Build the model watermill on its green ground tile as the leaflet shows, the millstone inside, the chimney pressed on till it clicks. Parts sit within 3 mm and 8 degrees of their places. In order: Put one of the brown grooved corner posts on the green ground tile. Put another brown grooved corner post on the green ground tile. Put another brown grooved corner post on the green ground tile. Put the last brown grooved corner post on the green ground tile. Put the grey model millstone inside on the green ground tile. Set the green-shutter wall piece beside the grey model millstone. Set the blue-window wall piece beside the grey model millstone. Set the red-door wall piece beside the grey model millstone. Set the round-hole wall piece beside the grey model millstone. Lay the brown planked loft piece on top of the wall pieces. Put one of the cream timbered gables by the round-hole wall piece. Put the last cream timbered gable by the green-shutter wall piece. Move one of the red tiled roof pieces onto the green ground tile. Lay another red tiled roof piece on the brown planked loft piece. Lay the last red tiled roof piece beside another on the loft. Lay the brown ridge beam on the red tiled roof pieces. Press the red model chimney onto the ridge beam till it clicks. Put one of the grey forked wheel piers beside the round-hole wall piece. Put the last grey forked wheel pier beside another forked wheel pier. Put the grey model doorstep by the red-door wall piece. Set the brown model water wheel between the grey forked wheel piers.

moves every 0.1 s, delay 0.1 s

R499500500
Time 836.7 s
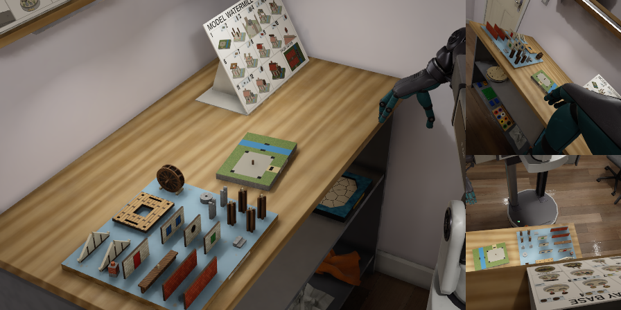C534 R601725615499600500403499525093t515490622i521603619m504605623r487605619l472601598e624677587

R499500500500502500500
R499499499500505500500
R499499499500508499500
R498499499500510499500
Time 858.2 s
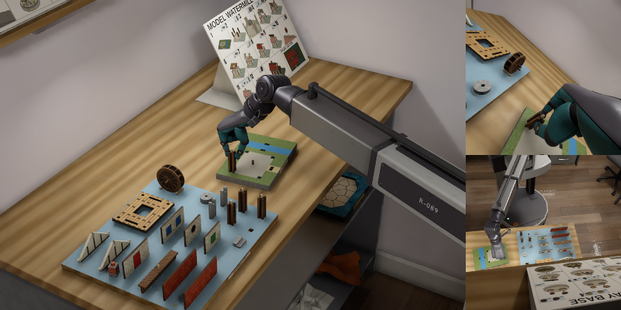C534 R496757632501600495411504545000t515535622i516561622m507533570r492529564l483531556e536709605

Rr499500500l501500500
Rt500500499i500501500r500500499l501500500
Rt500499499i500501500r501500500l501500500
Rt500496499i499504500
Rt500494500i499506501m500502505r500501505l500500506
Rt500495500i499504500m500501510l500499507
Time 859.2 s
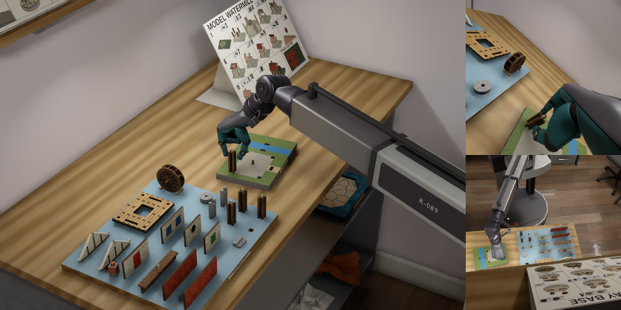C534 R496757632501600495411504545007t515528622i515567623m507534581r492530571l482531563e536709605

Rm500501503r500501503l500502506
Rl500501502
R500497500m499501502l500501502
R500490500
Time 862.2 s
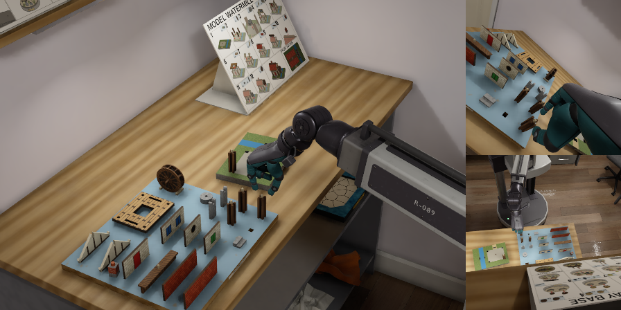C534 R514750584500600499413500549010t515527622i515568623m506537587r491532578l482532570e556704556

R499519501500502500500
R500516500
R500510500
hold
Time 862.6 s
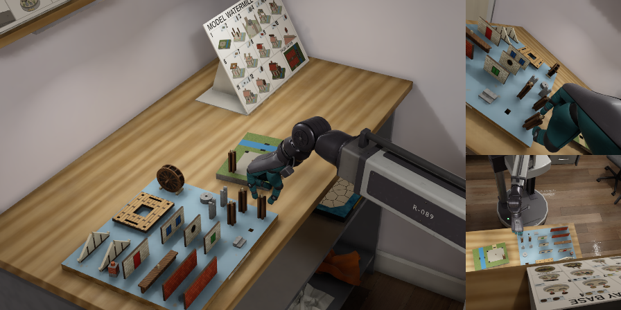C534 R514758584500600499414500551010t515527622i515568623m506537587r491532578l482532570e556709556

hold
Rt500501500i499502500
Rt500504500i499499500
Ri500499500
Rt500504500i500498500
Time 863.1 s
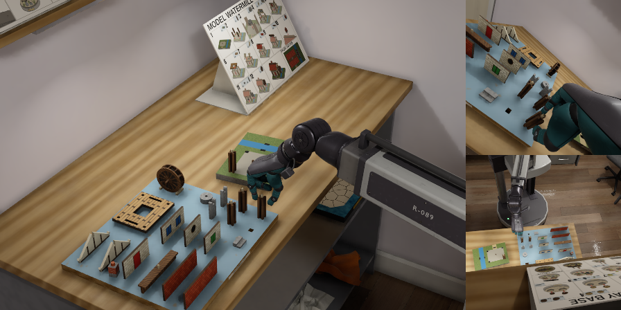C534 R514758584500600499414500551009t515528622i515569623m506537587r491532578l482532570e557710556

Rt500503500i500498500
Rt500503500
Rt500503501i500497500
Rt500503501i500497500
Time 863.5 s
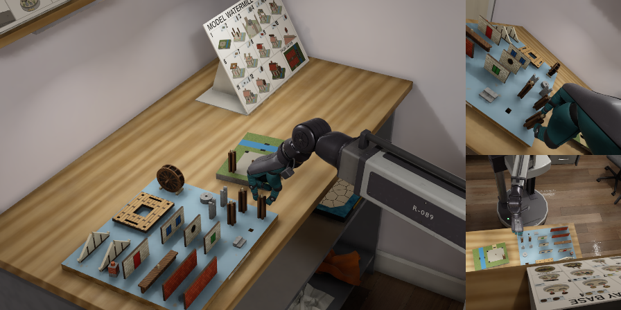C534 R514758584500600499414500551003t515533622i515566623m506536587r491532578l482532570e557710556

Rt500504500i501496499
Rt500505499i501495499
Rt500501499i500499500
Rt501508497i501494499m500499498r500499498l501500499
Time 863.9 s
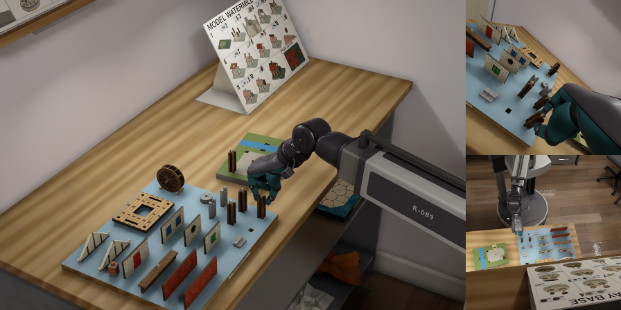C534 R514758584500600499414500551000t515535622i516563622m506536587r491532578l482532570e557710556

Rt502514494i502486497m500498496r500499496l501499496
Rt502517493i503482495m500498496l502499496
R499499500m500498496r500499496l502499496
R499495500t502518493i503482495m501498496r500499496l502500496
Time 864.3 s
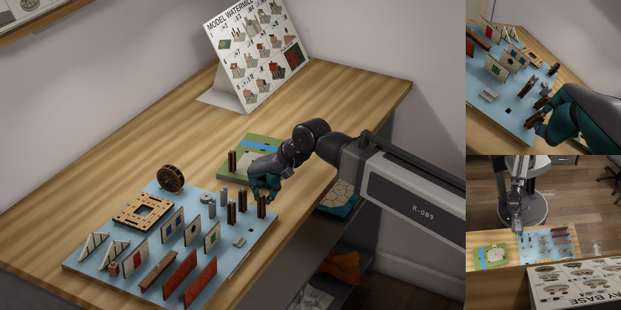C534 R514758584500600499414500551000t515537621i516562622m506535583r492531575l483531566e557710556

R499490500m501498496r500499496l501499496
R499487501m501499496r500499496l501499496
R499487501m500499496r500499496l500499496
R499490500t503518493m500499496r500499496
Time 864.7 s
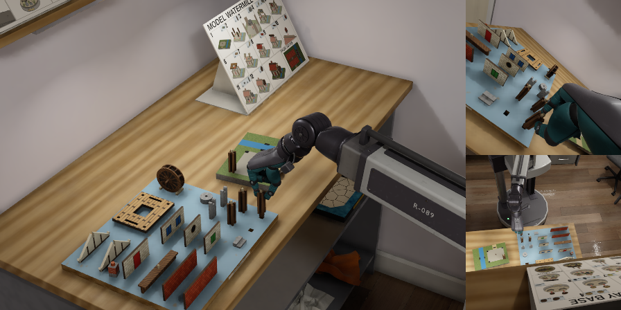C534 R514754584500600499414500551000t515537622i517562622m507533579r492529571l484530561e556707556

R499494500m500499496r500499496
R499496500i501483495m500499496r500499496l500501499
hold
Rt504518493m500500497r500500496l500501499
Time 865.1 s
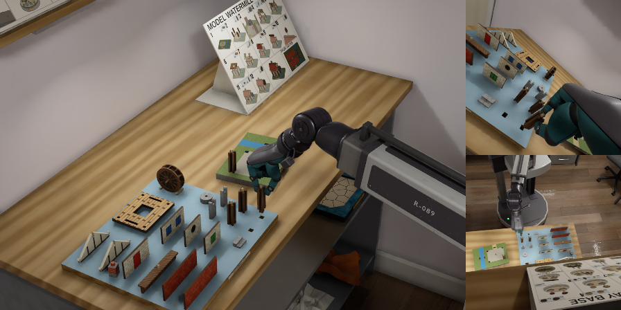C534 R514751584500600499414500551000t515536622i517562622m507532574r492528567l483530558e556705556

hold
hold
Rm500501498r500501498
hold
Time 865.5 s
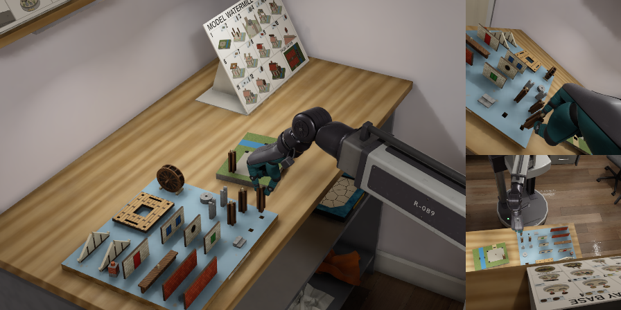C534 R514751584500600499414500551000t516536622i516562622m507532572r492528565l483531557e556705556

hold
R499499508
R498499518
R496498531500499500500
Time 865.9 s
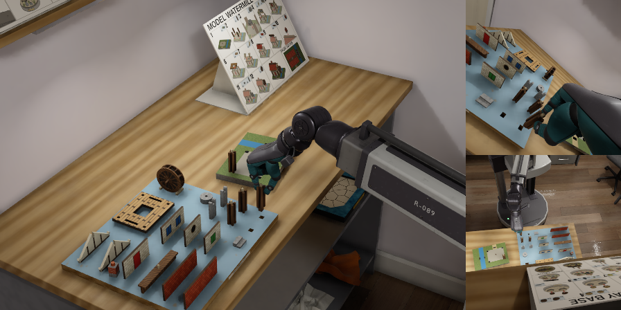C534 R514751586500600499414500551000t516536622i516562622m507533570r492529564l483531557e556704557

R495498540500498500500
R494497548500498501500
R494497552500498501500
R494497553500498500500
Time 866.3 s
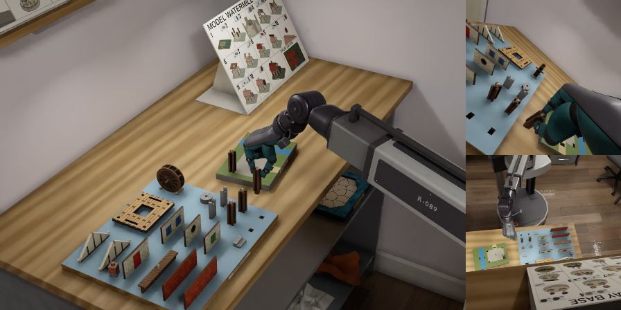C534 R512750604499600499413500549000t516536622i516562622m507533570r492529564l483531557e554703572

R494497553500498500500
R494497554501498500500
R493497554501498501500
R493497552500498501500t501518492
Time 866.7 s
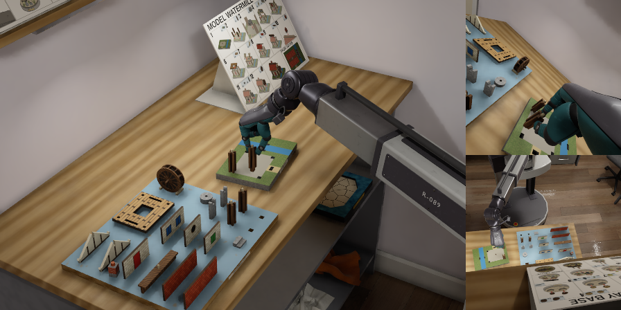C534 R509748626499600499411500546000t516536622i516562622m507533570r492529564l483531557e550702594

R494498552500498500500
R494500550501498500500
R495502547501498501500
R496506535
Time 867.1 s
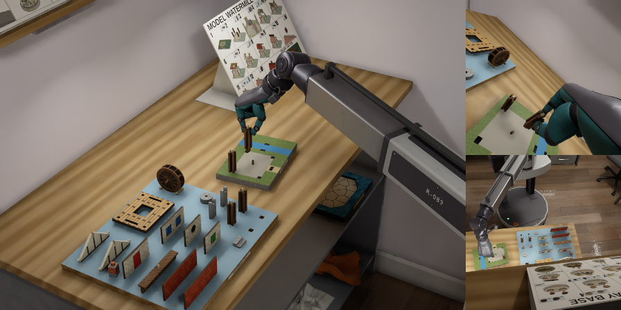C534 R507748645499600498410500543000t515536622i516562622m507533570r492529564l483531557e547701616

R497510524500499500500
R498511511
R499509503501500500500
R499506499
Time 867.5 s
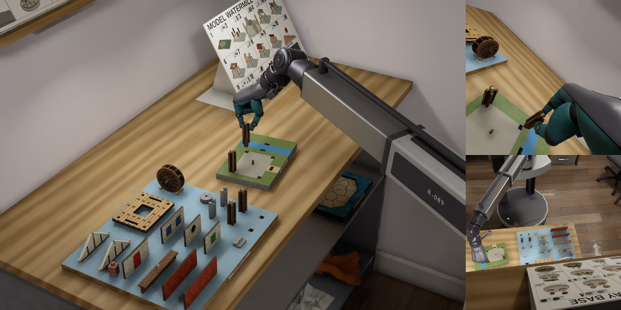C534 R506752657499600498409500541000t515536622i516562622m507533570r492529564l483531557e545704628

R499503499
R499502499
hold
hold
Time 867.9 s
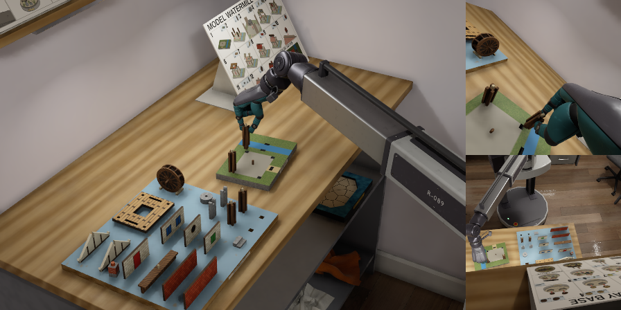C534 R506753657499600499409499542000t515536622i516562622m507533570r492529564l483531557e545706627

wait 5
R500500497
R501501495499500500500
R501501495
R500502497
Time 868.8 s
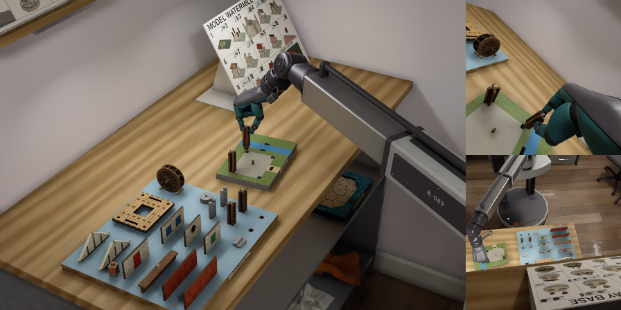C534 R507753656499600498409499542000t515536622i516562622m507533570r492529564l483531557e546706627

R499502498
R499503499
R499503500500501500500
R500504500
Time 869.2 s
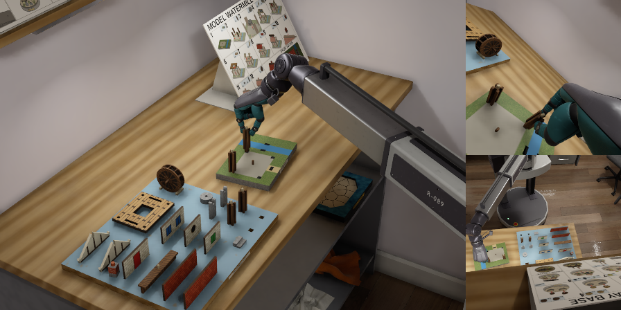C534 R507754655498600498409500542000t515536622i516562622m507533570r492529564l483531557e546707626

R500504499500500500500
R499505499
R499505500
R499504500
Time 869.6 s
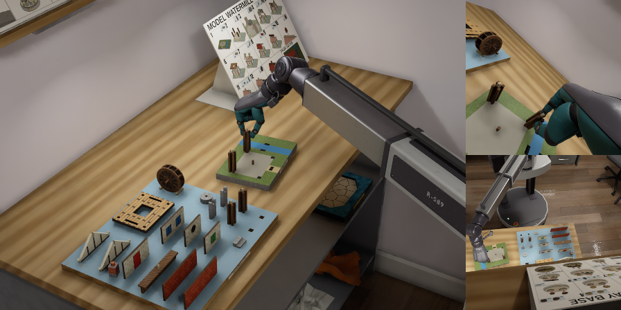C534 R507756655498600498409499542000t515536622i516562622m507533570r492529564l483531557e546708626

hold
hold
Rt502513495i502487497
Rt501505498i501496499
Rt500499500i500501500r500500501
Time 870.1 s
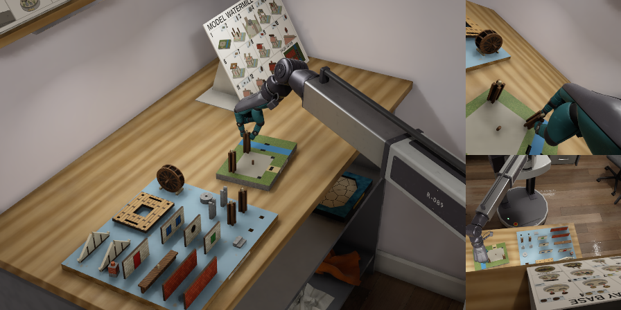C534 R507757655498600498409499542000t515536622i516562622m507533570r492529564l483531557e546709626

Rr500500501
Ri500501500r500500499
Rt500499500i500501500r500500499
Rt500497499i499503500
Rt500493500i499506501m500500504r500500503l500500503
Rt500494500i499505501m500501505r499501507l500500505
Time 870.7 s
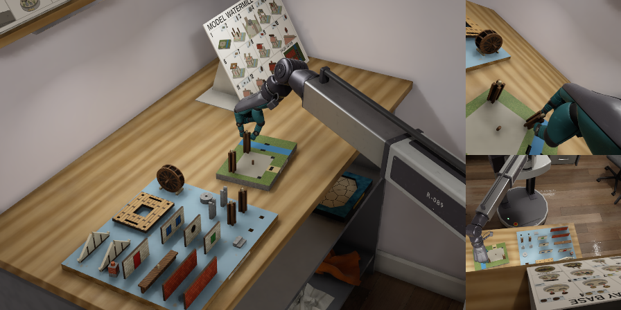C534 R507757655498600498409499542000t515533622i516564623m507533570r492529565l483531557e546709626

Ri500502500m499502511r499501505l499501510
Rt500499500i500499500m500501506l499501506
Ri500498500m500501504r500501503
Rm500501503r500501503l500501502
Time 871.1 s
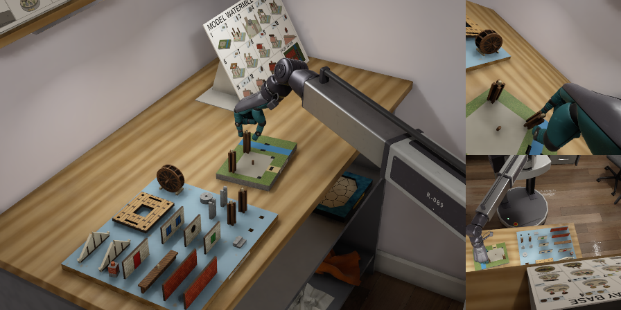C534 R507757655498600498409499542008t515528622i515568623m507534579r492530571l482531565e546709626

Rl500501503
Rm500501503r500501503
R499499500m500502505r500501503
R499492500l501500502
R499485499r500500502l501500503
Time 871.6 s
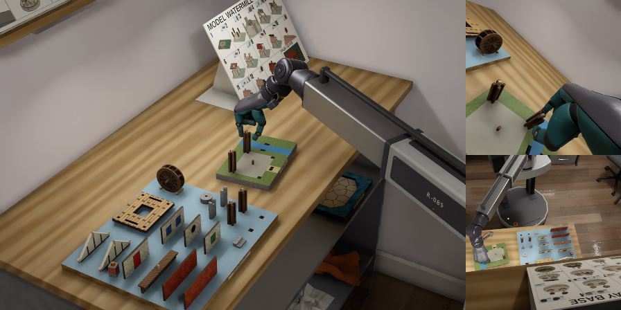C534 R507757655498600498409499542008t515528622i515567623m507535583r492531576l481532568e546709626

R500480498
R499480497t500499500i500501500
R498484490
R496489479500501500500
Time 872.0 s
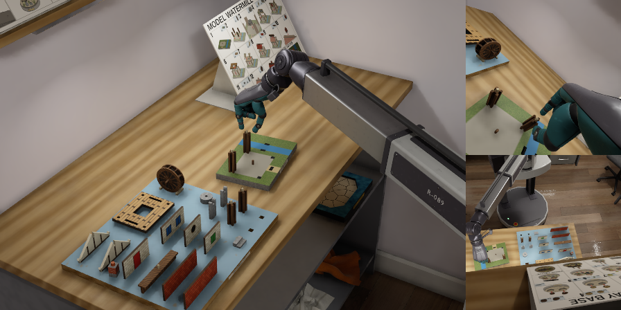C534 R507750654498600498409499542009t515528622i515567623m507537586r492531578l482532570e546703625

R494494466500502500500t500499500i500501500
R493497456
R492498449500502499500
R492499447500502499500
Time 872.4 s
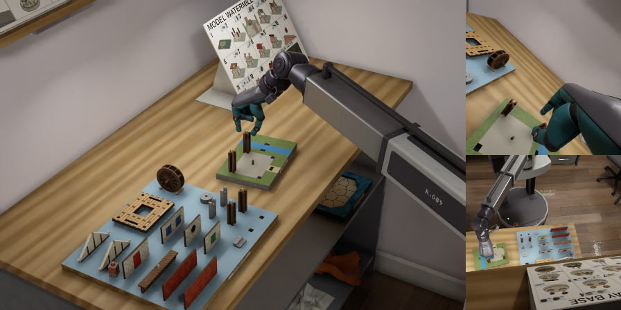C534 R505747644498600498410499544010t515527622i515568623m507537586r492531578l482532570e545700613

R491500447500502499500
R491500447500502500500
R491500447500502500500
R492500447500502499500
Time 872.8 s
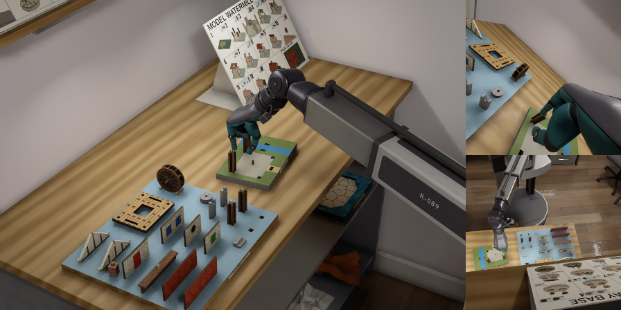C534 R501747619499600499412499547011t515527622i515568623m507537586r492531578l482532570e543700591

R492501447500502499500
R492501448500502499500
R492501450500502500500
R492501453500502500500
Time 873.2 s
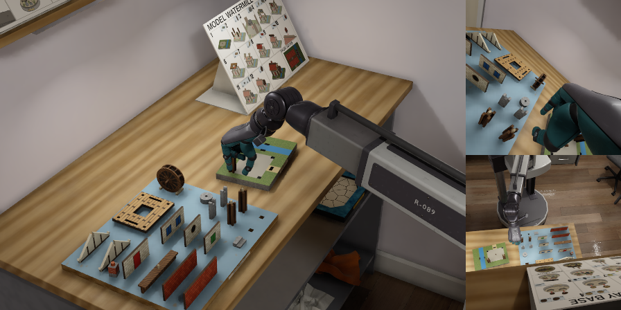C534 R498747597499600500413500550011t515527622i515568623m507537586r492531578l482532570e541701569

R493503462
R495505472
R497506485
R498507493
